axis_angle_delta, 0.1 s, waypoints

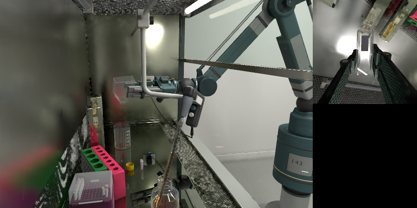R 813 -687 296, 87 -49 4, 45 75 -48, 38. Camera 1542 -10 458, -79 -57 -23, -59 81 -1

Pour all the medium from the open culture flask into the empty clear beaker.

position: 1.3 1.7 -1.5; rotation: -0.79 0.61 0.08 17.2; gripper: 3.4
